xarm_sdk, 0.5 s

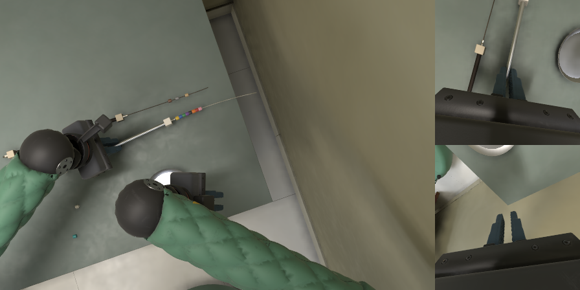R 641 153 893, 13 -51 -85, 97 24 0, 14. L 697 406 791, 22 -27 -94, -77 -63 0, 7. Camera 688 167 1677, 8 1 -100, 25 -97 1
right.set_servo_cartesian([640.9, 152.9, 893.3, 180.0, 31.9, 103.9])
right.set_gripper_position(107)
left.set_servo_cartesian([697.3, 406.2, 791.4, 180.0, -20.2, -50.7])
left.set_gripper_position(57)

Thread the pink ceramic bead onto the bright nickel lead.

right.set_servo_cartesian([640.8, 152.8, 893.4, 179.9, 31.9, 103.9])
left.set_servo_cartesian([697.5, 406.3, 777.2, 179.9, -19.8, -50.5])
left.set_gripper_position(0)
